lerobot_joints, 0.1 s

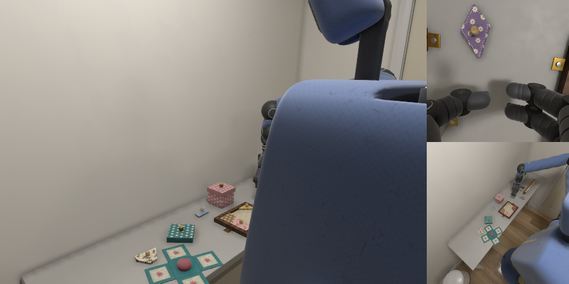R joints 114 56 -124 114 -72 7 38, 675 -387 57, -1 1 -100, -31 95 1, 19, tips 0 -21 158, 15 20 160, -15 20 160. Torso joints 618. Base. Camera -231 486 578, 82 -52 -24, -53 -84 2
{"j1.pos": 114.1, "j2.pos": 55.7, "j3.pos": -124.0, "j4.pos": 114.1, "j5.pos": -72.2, "j6.pos": 7.0, "j7.pos": 37.6, "grip.pos": 12, "thumb_x.pos": 0.0, "thumb_y.pos": -21.2, "thumb_z.pos": 158.2, "index_x.pos": 15.2, "index_y.pos": 19.7, "index_z.pos": 159.9, "middle_x.pos": -15.2, "middle_y.pos": 20.3, "middle_z.pos": 159.7, "t1.pos": 617.6, "forward.pos": 0.0, "left.pos": 0.0, "turn_left.pos": 0.0}

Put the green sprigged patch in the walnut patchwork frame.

{"j1.pos": 114.3, "j2.pos": 57.5, "j3.pos": -124.9, "j4.pos": 108.2, "j5.pos": -73.0, "j6.pos": 7.2, "j7.pos": 33.5, "grip.pos": 12, "thumb_x.pos": 0.0, "thumb_y.pos": -21.1, "thumb_z.pos": 158.4, "index_x.pos": 15.2, "index_y.pos": 19.8, "index_z.pos": 159.7, "middle_x.pos": -15.2, "middle_y.pos": 19.9, "middle_z.pos": 159.4, "t1.pos": 618.4, "forward.pos": 0.0, "left.pos": 0.0, "turn_left.pos": 0.0}
